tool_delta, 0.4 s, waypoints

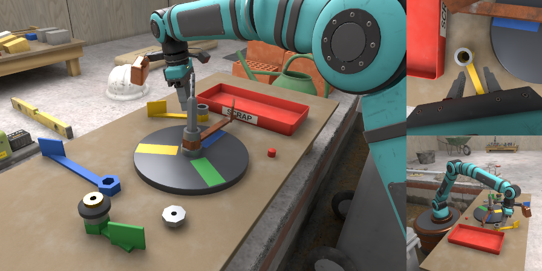R -35 363 810, 21 98 -4, -22 0 -98, 42. Base. Camera 618, 2 50 86, 100 -3 0

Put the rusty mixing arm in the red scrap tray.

R553554470476503599500 B500500500
